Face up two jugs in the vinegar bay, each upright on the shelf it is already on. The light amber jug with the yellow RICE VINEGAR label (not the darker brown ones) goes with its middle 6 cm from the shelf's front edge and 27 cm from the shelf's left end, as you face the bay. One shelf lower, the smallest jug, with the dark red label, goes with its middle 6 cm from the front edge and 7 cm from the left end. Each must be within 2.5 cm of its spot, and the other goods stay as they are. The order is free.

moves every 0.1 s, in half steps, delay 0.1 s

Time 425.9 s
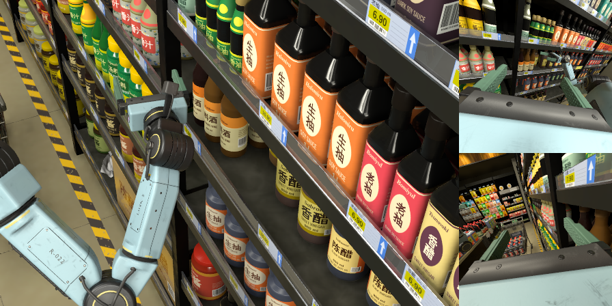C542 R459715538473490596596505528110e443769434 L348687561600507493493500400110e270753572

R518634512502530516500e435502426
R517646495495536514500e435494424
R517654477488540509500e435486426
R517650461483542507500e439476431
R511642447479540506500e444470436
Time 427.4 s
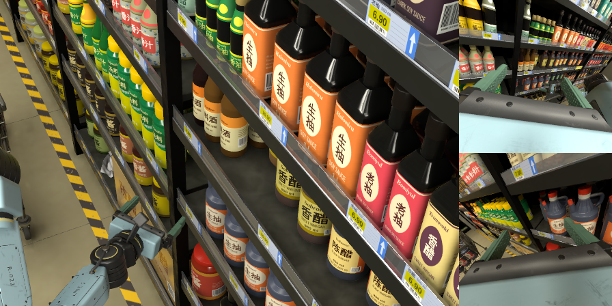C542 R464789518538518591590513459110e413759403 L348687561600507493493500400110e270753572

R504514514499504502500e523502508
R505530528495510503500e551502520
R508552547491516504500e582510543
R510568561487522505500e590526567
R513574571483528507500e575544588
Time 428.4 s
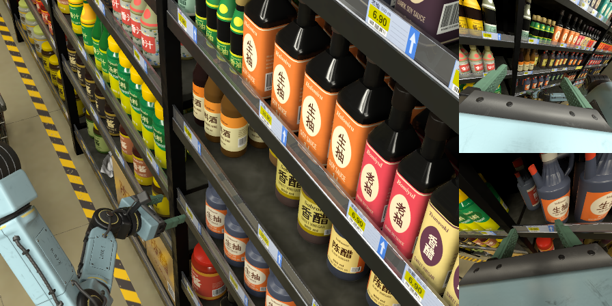C542 R468818549567541562565508424076e431781441 L348687561600507493493500400110e270753572

R502532570482530509500
R500524562484528508500
R498514546487522505500
R497508530493514504500
R499502513497506503500
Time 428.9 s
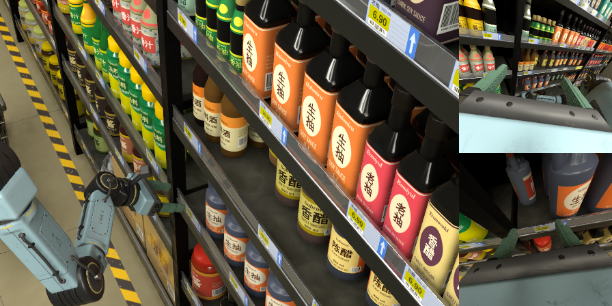C542 R468824564576553539545501411076e424789467 L348687561600507493493500400110e270753572

hold
hold
R500500500
R502502501
R513502509
R528502520500496500500
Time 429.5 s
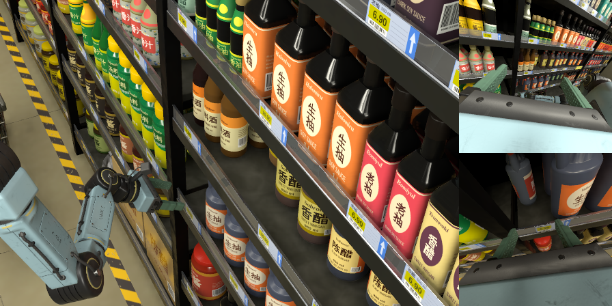C542 R470824565575553539546500411076e424789469 L348687561600507493493500400110e270753572

R545504530500494500500
R555508535500494500500
R558510539500494500500
R553512538500494500500
R543510530
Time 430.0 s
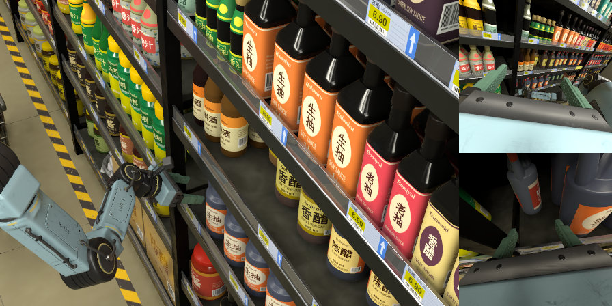C542 R483826574573553543550500413076e431785478 L348687561600507493493500400110e270753572

R530506521500496500500
R516502512
R505502503
hold
hold
R513500509
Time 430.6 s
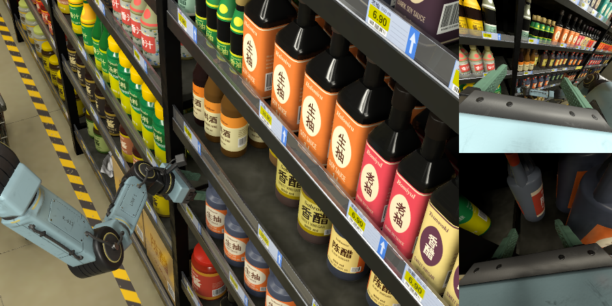C542 R487827577573553544552500414076e432783481 L348687561600507493493500400110e270753572

R528502521500498500500
R541502529
R545504530500498500500
R543504528
R538504525
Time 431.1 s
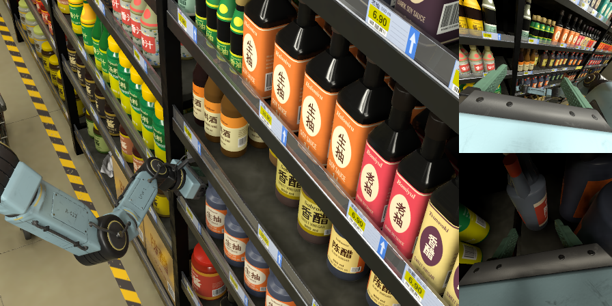C542 R497828584572553545553500415076e435779490 L348687561600507493493500400110e270753572

R533502522
R530500519
R527500516
R524498514
R515498509
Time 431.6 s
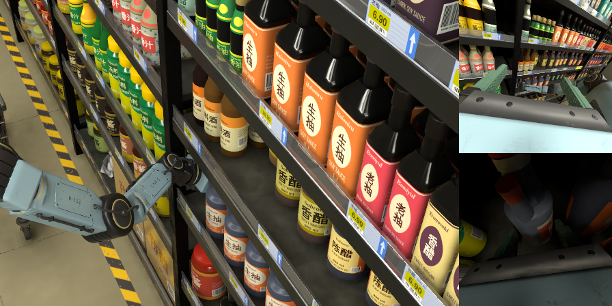C542 R504828589572553545553500415076e437774500 L348687561600507493493500400110e270753572

hold
hold
hold
R500500500500500500460
R500500500500500500460
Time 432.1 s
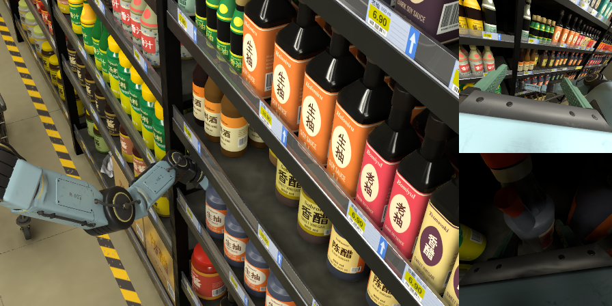C542 R505828590572553545553500415071e437773501 L348687561600507493493500400110e270753572

R500500500500500500460
R500500500500500500490
R498500499500500500490
R490498492500500500490
R479496485500502500500
R469496477499504498500
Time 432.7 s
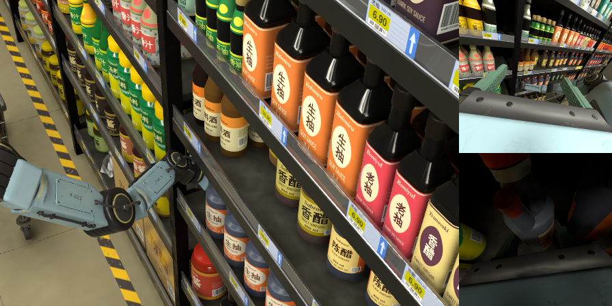C542 R504828589572553545553501415067e437775497 L348687561600507493493500400110e270753572

R461494471499506498500
R456494468502508499500
R456496466502510499500e477528460
R458500468502510499500e473526468
R463500468499510498500
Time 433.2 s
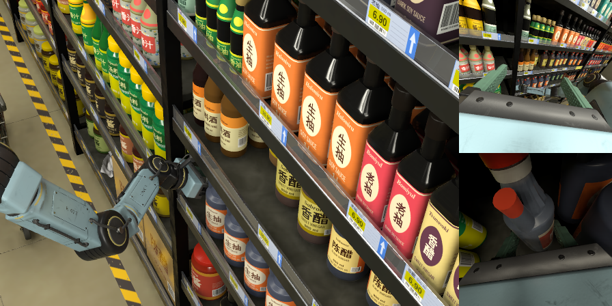C542 R493828580575553540546500411067e432782487 L348687561600507493493500400110e270753572

R471500475499510498500
R481502482502508499500
R489502490
hold
hold
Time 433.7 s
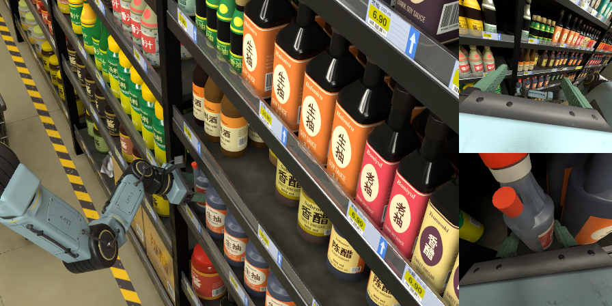C542 R488828575578553535541501409067e429784484 L348687561600507493493500400110e270753572

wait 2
R500502500500500500510
R500502500500500500508
R498502501
hold
R498500499
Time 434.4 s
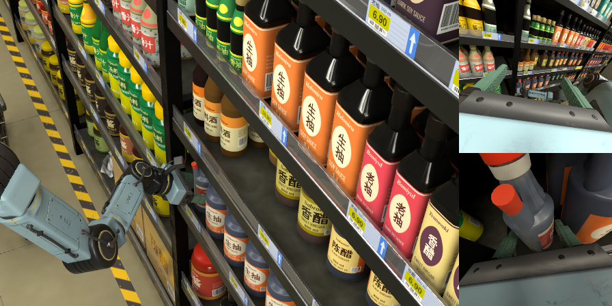C542 R487829575577553535541501409075e429784484 L348687561600507493493500400110e270753572

R483498492
R467494486
R451486478
R441480472
R436478469
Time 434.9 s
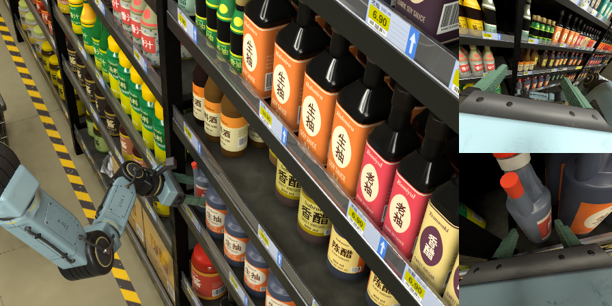C542 R477826571577553535541501409075e426787477 L348687561600507493493500400110e270753572

R438476469500500500503
R460468465
R486458462500498500500
R507440455500496500500
R517426448500496500500
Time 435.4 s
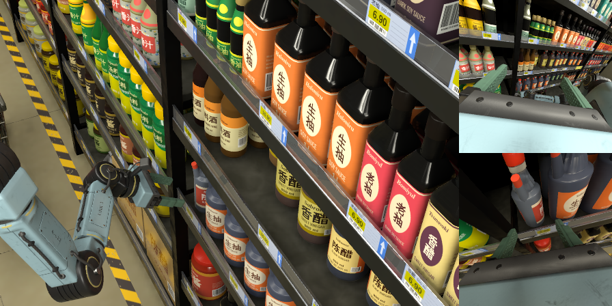C542 R469815560577553536542501409078e425788465 L348687561600507493493500400110e270753572

R525418444500496500500
R526416443e534478448
R526418443499498502500e533476452
R527418445
R529416445500498500500
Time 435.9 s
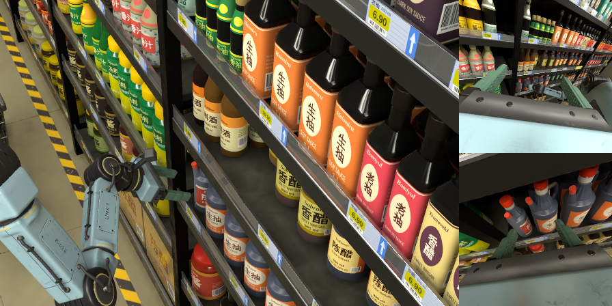C542 R475795546575554539545501411078e435781450 L348687561600507493493500400110e270753572

R529418445500498500500
R531418446500496500500
R532418450e529462459
R534416450499496498500e524464465
R535416452498496499500e522464467
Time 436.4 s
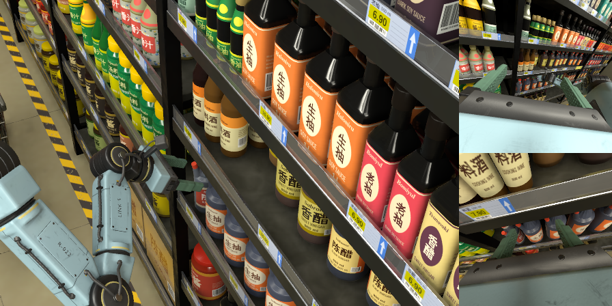C542 R484769530574553542549501413078e444771438 L348687561600507493493500400110e270753572

R533420454498496501500e520468472
R532426458500496500500e513474478
R525444471500496500500
R518464481500498500500
R510484489
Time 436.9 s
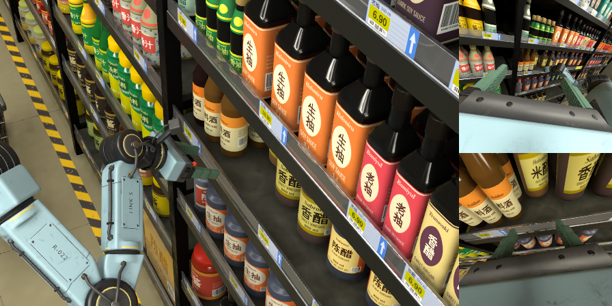C542 R491753520572553544552500415078e448764433 L348687561600507493493500400110e270753572

R503496497
hold
hold
R514502505
R532502510500498500500
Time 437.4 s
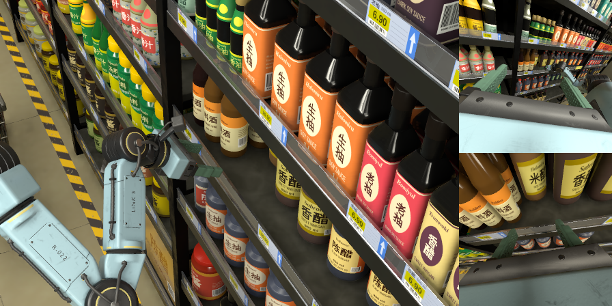C542 R493752520572553544552500415078e448764433 L348687561600507493493500400110e270753572

R546508517
R556514523
R558516524
R559516526499498498500
R555518527e516494521
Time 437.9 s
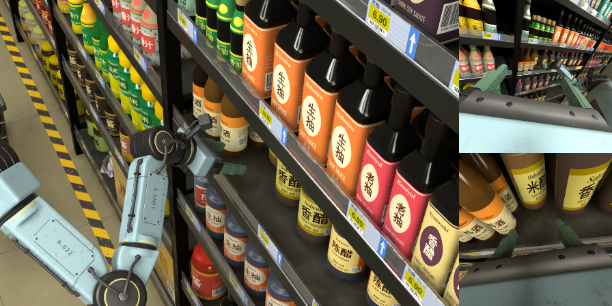C542 R507755526572553545553500415078e453761437 L348687561600507493493500400110e270753572

R553516527
R543512524
R529506517
R515502509
hold
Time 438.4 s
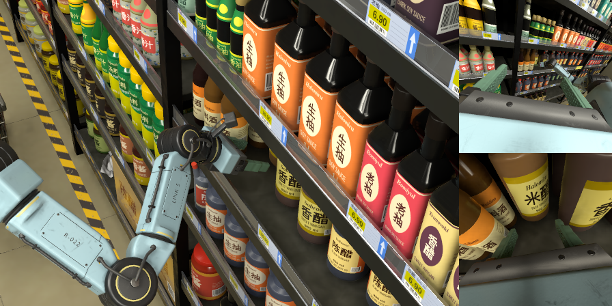C542 R517758531572553545554500416078e456759441 L348687561600507493493500400110e270753572

hold
hold
R510500508
R523500517
R533500524
R540502527
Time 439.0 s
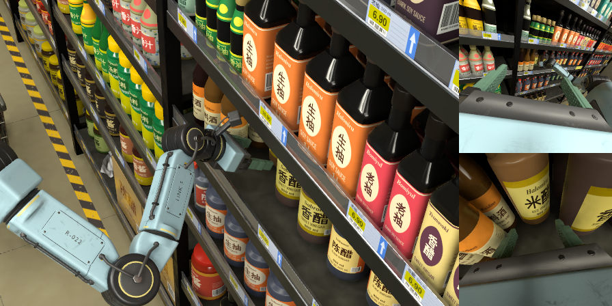C542 R522758534572553545554500416078e459756444 L348687561600507493493500400110e270753572

R538500525
R528500521500502500512
R516500512
hold
hold
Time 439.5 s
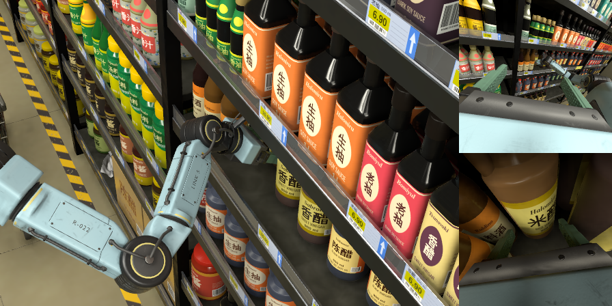C542 R528758539572553545553500415090e463753448 L348687561600507493493500400110e270753572

R500500500
R510500506
R522500513e506498515
R526500514
R524500512
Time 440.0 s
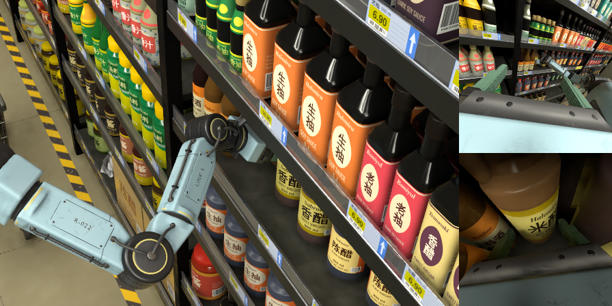C542 R533758541572553545553500415090e464752451 L348687561600507493493500400110e270753572

R514498507
R505500503
hold
R500500500
R500500500500500500460
R500500500500500500460
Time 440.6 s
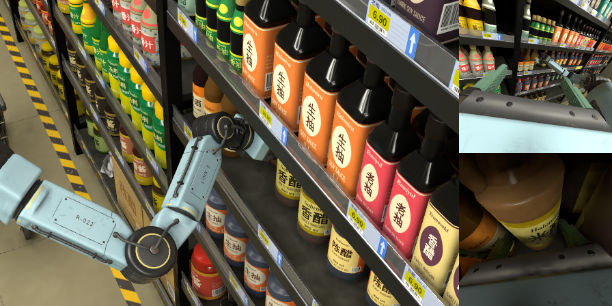C542 R534758542572553545553500415089e465751452 L348687561600507493493500400110e270753572

R500500500500500500490
R500500500500500500490
R498500499500500500490
R490496494
R478492487500498500500
R463492479
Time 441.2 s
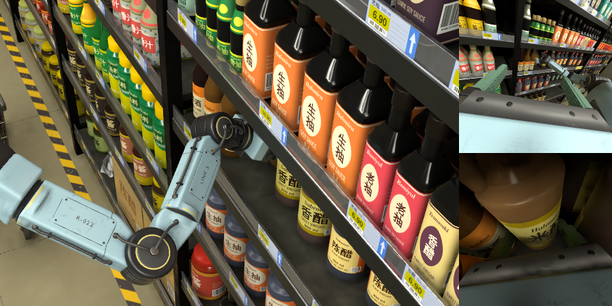C542 R531758540571554545554500416087e464752451 L349687561600507493493500400110e270753572

R454492473502498499500
R451492471
R453492469501498498500
R453490469
R453490469e473524474
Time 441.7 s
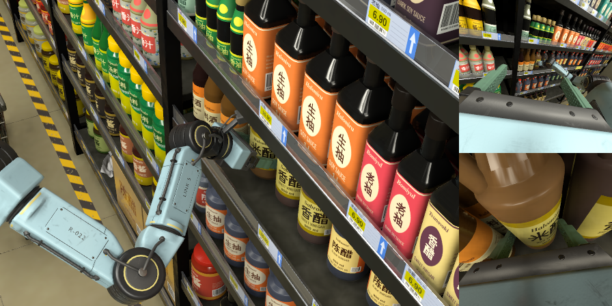C542 R519758533570554546555500416087e458757442 L349687561600507493493500400110e270753572

R452492473e472524479
R455496479e475522482
R463498485501502498500
R473500491
R484500496
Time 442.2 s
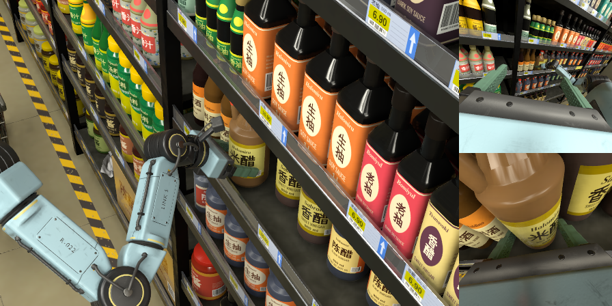C542 R509758528572553545553500415087e452762437 L348687561600507493493500400110e270753572

hold
hold
hold
R498500501500500500510
R498500501500500500508
hold
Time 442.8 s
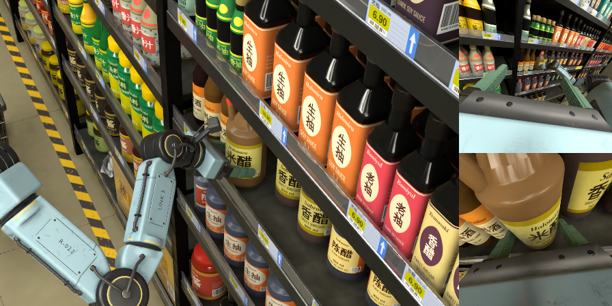C542 R508758527572553546554500416095e452762437 L348687561600507493493500400110e270753572

hold
R495500495
R482498486
R465490478
R455480470
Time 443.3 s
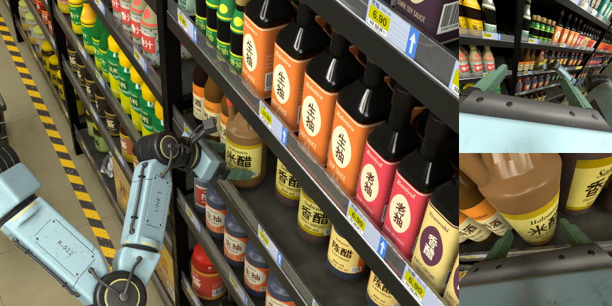C542 R504757525572553546554500416094e450763435 L348687561600507493493500400110e270753572

R448478468496500507500
R446478467490500517500
R448488468485500522500
R453506471483500523500
R461518477487500520500
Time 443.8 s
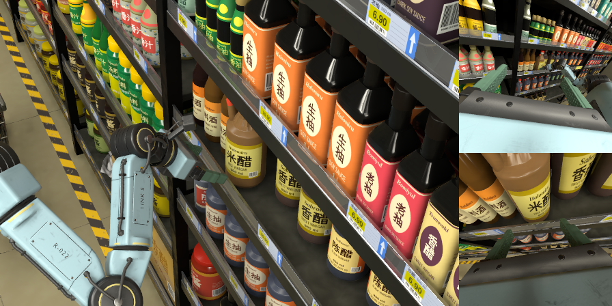C542 R489755516562568540554500416094e451760433 L348687561600507493493500400110e270753572

R473522484491500515500
R483518492
hold
hold
hold
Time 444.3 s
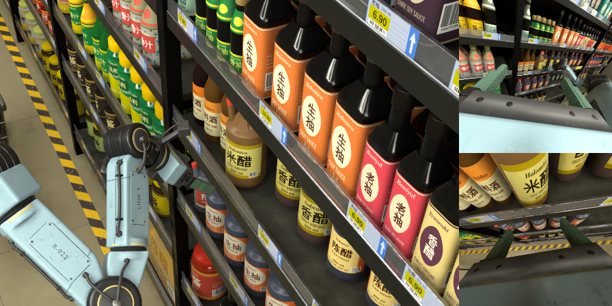C542 R486757514559572538554500416094e450761432 L348687561600507493493500400110e270753572

hold
hold
hold
hold
hold
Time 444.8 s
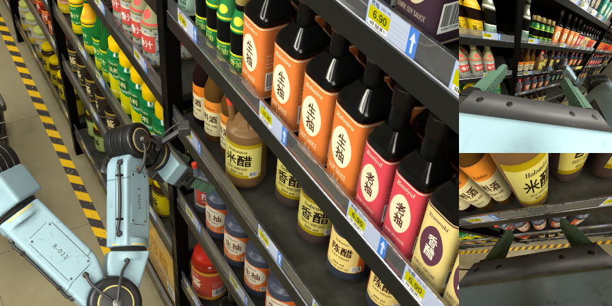C542 R486757514559572538554500416094e450761432 L348687561600507493493500400110e270753572

hold
hold
hold
hold
hold
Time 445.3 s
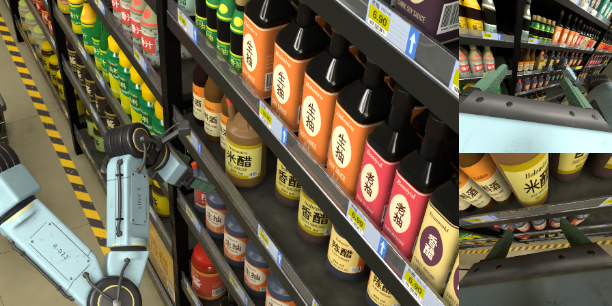C542 R486757514559572538554500416094e450761432 L348687561600507493493500400110e270753572

done
